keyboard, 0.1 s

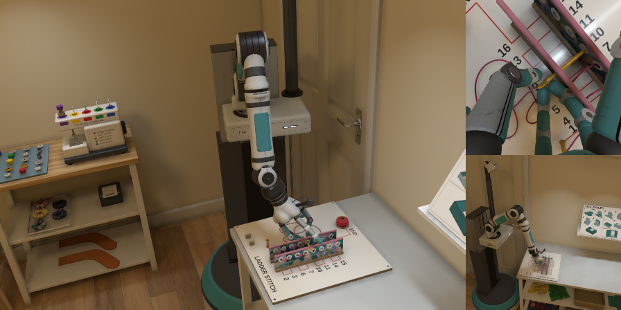R 141 1048 1307, 45 88 -16, -88 41 -23, 15, tips 0 -16 147, 113 -37 129, 9 13 147, -9 13 147, -112 -37 129. Base. Camera 1095, -4 48 88, 100 9 0

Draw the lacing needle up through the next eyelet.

> a1 w8 e1
